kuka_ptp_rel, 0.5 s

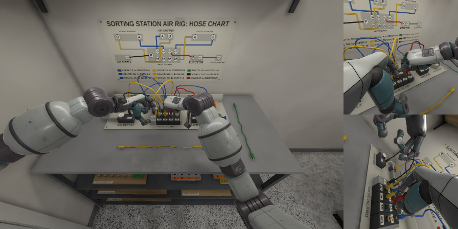R joints 30 13 -23 112 31 -69 -35, 686 -3 132, 49 2 -87, 44 86 27, 0, tips 20 49 152, 34 74 155, 8 59 152. L joints 49 57 -51 122 61 -48 54, 587 99 186, -8 -56 -82, -97 22 -5, 35, tips 23 -20 140, 23 -96 142, 9 -54 93. Torso joints 562. Base. Head 0 45. Camera 117 0 665, 71 0 -71, 0 -100 0

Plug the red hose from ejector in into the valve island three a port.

R: PTP_REL {A1 5.31, A2 -0.41, A3 -5.49, A4 -2.80, A5 -12.94, A6 -5.91, A7 22.56}
L: PTP_REL {A1 0.10, A2 -1.87, A3 -5.10, A4 7.25, A5 -21.85, A6 -18.88, A7 10.14}
L: GRIP(34.7)
